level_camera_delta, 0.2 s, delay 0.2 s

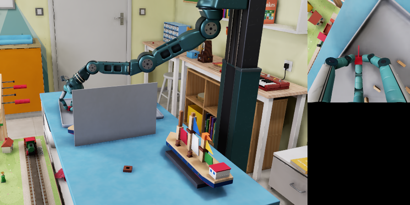R -404 599 1568, -25 96 12, 89 18 43, 17, tips 0 -19 152, 15 9 152, -12 7 151. Base. Camera 624, 1 34 94, 100 -3 0

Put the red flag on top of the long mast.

R500460500500500500485t500508497i492491495m501499499 B500500500
